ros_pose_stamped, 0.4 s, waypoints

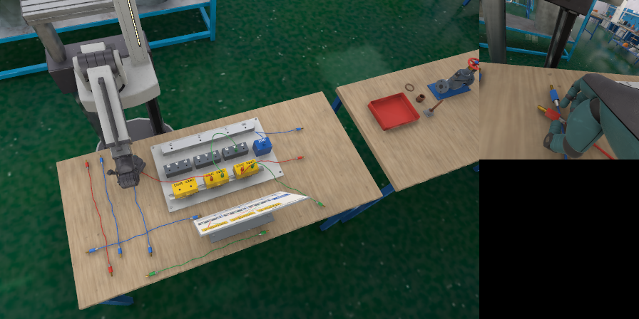R 366 -17 813, -21 -24 -95, -82 57 4, 9, tips 18 28 104, 18 68 105, 6 36 86, -9 31 78, -18 32 70. Base. Camera 1105 134 2276, -38 23 -90, 35 93 9
pose: {position: {x: 0.3664, y: -0.0169, z: 0.8133}, orientation: {x: 0.459, y: -0.873, z: 0.057, w: 0.152}}
gripper: {position: 0.0093}
thumb: {thumb_x: 0.0178, thumb_y: 0.0275, thumb_z: 0.1044}
index: {index_x: 0.0175, index_y: 0.0677, index_z: 0.1052}
middle: {middle_x: 0.0062, middle_y: 0.0360, middle_z: 0.0861}
ring: {ring_x: -0.0085, ring_y: 0.0312, ring_z: 0.0781}
little: {little_x: -0.0182, little_y: 0.0323, little_z: 0.0701}
base: {forward: 0.0000, left: 0.0000, turn_left: 0.000}

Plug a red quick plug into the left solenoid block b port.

pose: {position: {x: 0.3637, y: -0.0213, z: 0.7978}, orientation: {x: 0.462, y: -0.871, z: 0.059, w: 0.156}}
gripper: {position: 0.0090}
thumb: {thumb_x: 0.0170, thumb_y: 0.0269, thumb_z: 0.1043}
index: {index_x: 0.0173, index_y: 0.0681, index_z: 0.1051}
middle: {middle_x: 0.0062, middle_y: 0.0362, middle_z: 0.0864}
ring: {ring_x: -0.0086, ring_y: 0.0311, ring_z: 0.0772}
little: {little_x: -0.0178, little_y: 0.0320, little_z: 0.0702}
base: {forward: 0.0001, left: -0.0001, turn_left: 0.000}
